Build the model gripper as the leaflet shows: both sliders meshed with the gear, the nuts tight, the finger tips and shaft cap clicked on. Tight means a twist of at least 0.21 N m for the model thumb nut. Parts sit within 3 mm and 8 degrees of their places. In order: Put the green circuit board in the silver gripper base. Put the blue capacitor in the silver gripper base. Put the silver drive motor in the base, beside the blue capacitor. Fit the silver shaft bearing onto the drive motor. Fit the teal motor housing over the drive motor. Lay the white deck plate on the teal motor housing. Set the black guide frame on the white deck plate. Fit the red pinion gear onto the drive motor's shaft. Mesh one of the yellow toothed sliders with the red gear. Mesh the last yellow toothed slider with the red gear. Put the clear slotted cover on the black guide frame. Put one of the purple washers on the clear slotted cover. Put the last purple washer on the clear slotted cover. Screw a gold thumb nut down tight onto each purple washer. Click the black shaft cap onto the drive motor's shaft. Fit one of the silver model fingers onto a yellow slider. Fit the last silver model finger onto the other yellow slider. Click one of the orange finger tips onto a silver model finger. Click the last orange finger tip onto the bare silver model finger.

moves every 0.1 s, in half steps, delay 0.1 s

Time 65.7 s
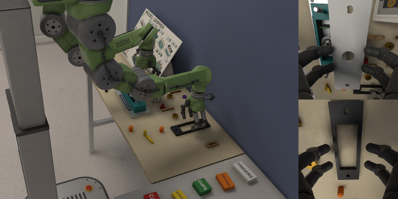C536 R564743553500600500542500409061t518462639i518538639m482538639r482462640e500667513 L507722598500600500590500543049t518533634i518468633m482468633r482532633e434679581

R496528498 L453504478502502501500
R498522499 L457506479
R498514499t500502497i500497496m500497496r500502496 L466506484
R498508499t500505493i500495493m500492491r500508491 L476508489
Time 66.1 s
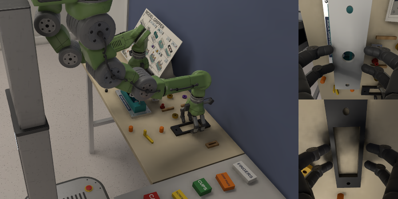C536 R564749553500600500542500409061t518462639i518538639m482538639r482462640e501667513 L499723594500600501591499542049t518533634i518468633m482468633r482532633e425680579

Ri500495493m500496493r500504493 L487508494
Rt500503499i500498501m500499501r500502501 L495508497
Rt500504503i500492501m500493502r500507502 L498506499
R498498499t500508503i500486500m500486500r500514500 L498504499
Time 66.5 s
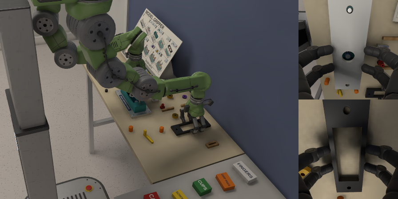C536 R564750553500600500542500409056t518464634i518536634m482536634r482464634e501668513 L496725593500600501591500542049t518533634i518468633m482468633r482532633e422680578

Rt500510500i500484496m500483496r500516497 L498502499
Ri500485496m500485496 L498504499
L498506499
Rt500510497
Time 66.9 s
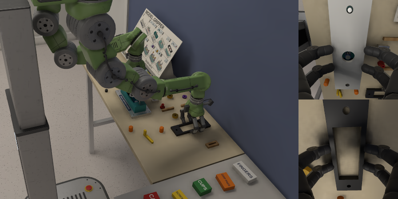C536 R564750554500600500542500409053t518465638i518534636m482534636r482465636e501668513 L496726593500600501591500542049t518533634i518468633m482468633r482532633e421681578

hold
hold
L498510499
L498524499
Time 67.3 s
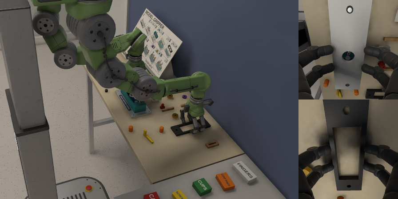C536 R564750554500600500542500409053t518465638i518534636m482534636r482465636e501668513 L496727593500600501591500542049t518533634i518468633m482468633r482532633e421681578

L498532499
L498532499
L498528499
L498522499
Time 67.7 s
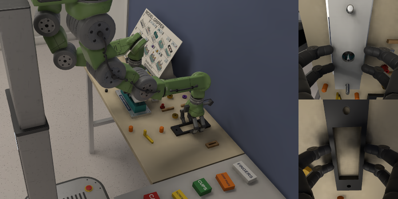C536 R564750554500600500542500409053t518465638i518534636m482534636r482465636e501668513 L496733593500600501590500543049t518533634i518468633m482468633r482532633e421682578

L498514499
L498508499
hold
hold
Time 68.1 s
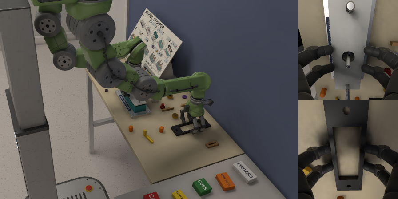C536 R564750554500600500542500409053t518465638i518534636m482534636r482465636e501668513 L496737593500600501591500542049t518533634i518468633m482468633r482532633e420683578

hold
hold
L500500500
L500504500t500493498i500511496m500511497r500489497
L498502499t500498499i500504499m500504499r500496499
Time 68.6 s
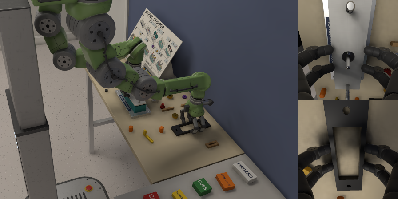C536 R564750554500600500542500409053t518465638i518534636m482534636r482465636e501668513 L496737593500600501591500543049t518533634i518468633m482468633r482532633e420683578

Lt500501501i500500501m500500501r500500501
Lt500501502i500498502m500498502r500501502
Lt500503504i500497504m500497504r500502504
Li500497504m500497504r500503504
Lt500506506i500495507m500495507r500506508
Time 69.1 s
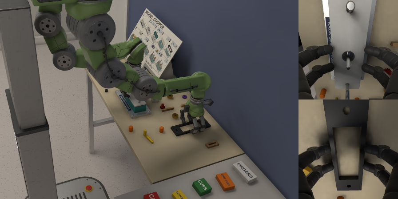C536 R564750554500600500542500409053t518465638i518534636m482534636r482465636e501668513 L496737593500600501591500542052t518535636i518466635m482466635r482534635e420683578

Lt500504504i500496505m500496505r500507507
Li500497503m500497503r500504503
hold
Lr500499499
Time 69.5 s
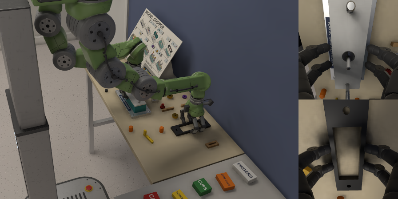C536 R564750554500600500542500409053t518465638i518534636m482534636r482465636e501668513 L495738593500600501591500542063t518540641i518461641m482461641r482541643e420683578

hold
R498498499t500511496i500486497m500486497
R495486502500502500500
R487472509500508500500 Li500499500
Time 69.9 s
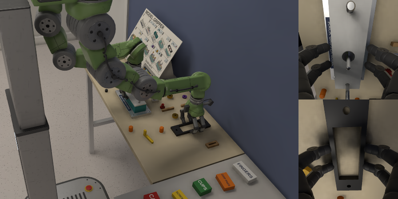C536 R564750554500600500542500409053t518465638i518534636m482534636r482465636e501668513 L496738593500600501591500542063t518540641i518460641m482460641r482540642e420683578

R467460533500522500500
R443454555500536500500
R427452574500550500500
R419454579500560500500 L498496499
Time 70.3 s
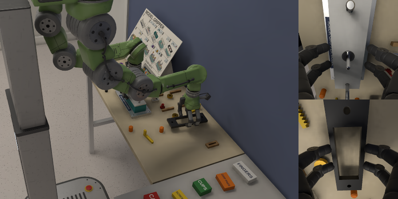C536 R558743560500600500528500404053t518466637i518534636m482535636r482466636e496668514 L496738593500600501591500542064t518540641i518460641m482460641r482540642e420683578

R415456577499566502500 L497484501
R410456573499570502500 L496472509500502500500t500498497i500503496m500502496r500497496
R405456566499574502500 L481472540500508500500t500494493i500509489m500508489r500492489
R400456557502576501500 L467478575500516500500t500489490i500512490m500511490r500489490
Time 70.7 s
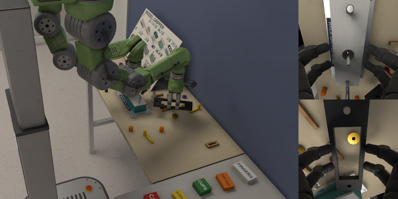C536 R540734576501600500482500402053t518466637i518534636m482535636r482466636e488669519 L495735594500600501591500542062t518539641i518461640m482461641r482539641e420682578

R394456547502574501500 L456486599500522500500i500511494m500511494r500489494
R391458539499570502500 L451492608500528500500t500495496i500510498m500510498r500490498
R390460532499566502500 L451496609502530501500t500497499i500505500m500506500r500494499
R392466527499560502500 L452496606501528503500t500496500i500504500m500505500r500495500
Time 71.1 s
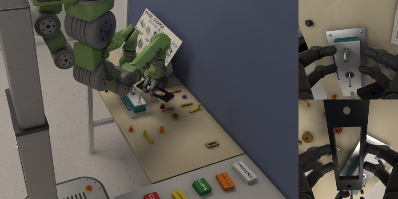C536 R518725587501600500434501425053t518466637i518534636m482535636r482466636e480670520 L487731612501600499596499528037t518528631i518475631m482474631r482526631e419681578

R406480522499546502500 L459496591501522503500t500494500r500497500
R423494517499534502500 L469496576502516501500t500496499i500502499m500502499r500498499
R451508510501522503500 L478498551504510502500t500495498i500506497m500506497r500494497
R477514502501512503500 L485498531504506502500t500501500i500501500m500501500r500499500
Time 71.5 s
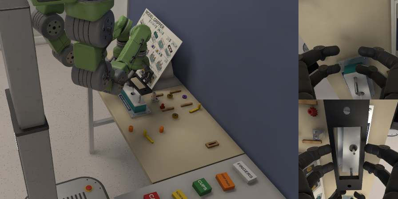C536 R499721592501600500412501453053t518466637i518534636m482535636r482466636e473671520 L479731632500600498599500512028t518523631i518478631m482479631r482521631e423680581

R494510499 L492498512t500499500i500504499m500504499r500496499
Lt500500501i500498501m500497501r500503501
Li500498501m500497501
hold
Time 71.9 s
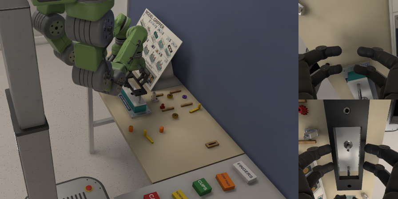C536 R496723593500600500410500457053t518466637i518534636m482535636r482466636e472672520 L477731636500600500600500509023t518521630i518482629m482482630r482518630e424679582

hold
hold
L500498496
hold
L502498496
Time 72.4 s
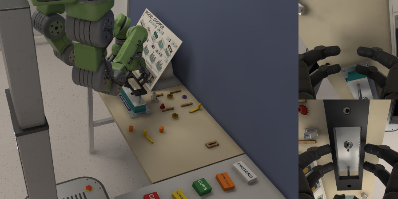C536 R496723593500600500410500457053t518466637i518534636m482535636r482466636e472672520 L477731636500600500600500509025t518521631i518479630m482479631r482521630e424679582

hold
L499498497
hold
R499502497
R499506497
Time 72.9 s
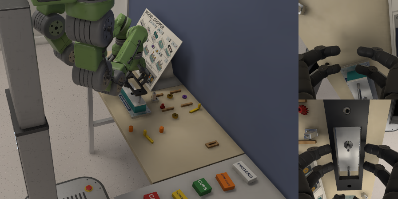C536 R496723593500600500410500457053t518466637i518534636m482535636r482466636e472672520 L477731636500600500600501509025t518521631i518479630m482479631r482521630e424679582

R499508497
R499506497502502501500
R499506497
R499504497
